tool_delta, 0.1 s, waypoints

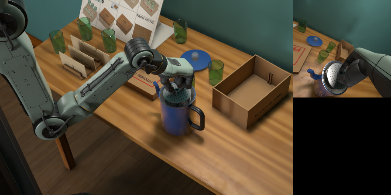R 3 1116 1078, 0 100 0, 90 0 43, 3, tips 20 40 148, 21 71 150, 8 54 76, -14 52 67. Base. Camera 1295, -6 73 68, 100 9 0

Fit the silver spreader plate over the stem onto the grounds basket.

R500500504500500500497t502515495i502486496m500500500r500500500 B501500499
